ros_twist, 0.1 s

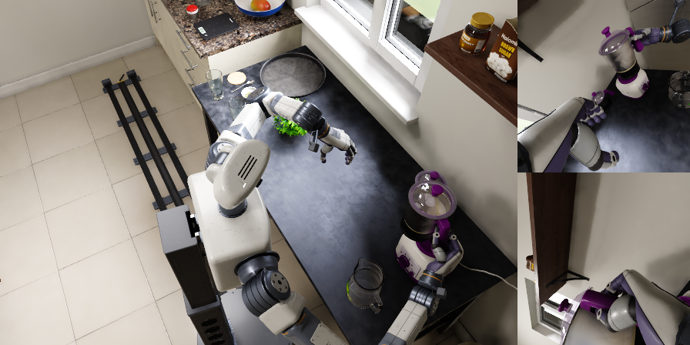R 648 -158 1169, 9 89 44, 99 -11 3, 0, tips 15 38 122, 21 53 125, 5 45 120, -11 45 117, -27 47 108. L 441 170 1198, 0 0 -100, -94 34 0, 62, tips 15 -8 124, 21 -85 125, 4 -86 125, -12 -86 121, -28 -88 110. Base. Camera -18 -631 2359, 14 58 -80, 95 -30 -5

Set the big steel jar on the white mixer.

right_twist: {linear: {x: 0.135, y: -0.052, z: -0.041}, angular: {x: 0.00, y: -0.04, z: 0.02}}
right_gripper: {position: 0.000}
right_thumb: {thumb_x: 0.000, thumb_y: 0.000, thumb_z: 0.000}
right_index: {index_x: 0.000, index_y: 0.000, index_z: 0.000}
right_middle: {middle_x: 0.000, middle_y: 0.000, middle_z: 0.000}
right_ring: {ring_x: 0.000, ring_y: 0.000, ring_z: 0.000}
right_little: {little_x: 0.000, little_y: 0.000, little_z: 0.000}
left_twist: {linear: {x: 0.000, y: 0.000, z: 0.000}, angular: {x: 0.00, y: 0.00, z: 0.00}}
left_gripper: {position: 0.063}
left_thumb: {thumb_x: 0.000, thumb_y: 0.000, thumb_z: 0.000}
left_index: {index_x: 0.000, index_y: 0.000, index_z: 0.000}
left_middle: {middle_x: 0.000, middle_y: 0.000, middle_z: 0.000}
left_ring: {ring_x: 0.000, ring_y: 0.000, ring_z: 0.000}
left_little: {little_x: 0.000, little_y: 0.000, little_z: 0.000}
cmd_vel: {linear: {x: 0.000, y: 0.000}, angular: {z: 0.00}}
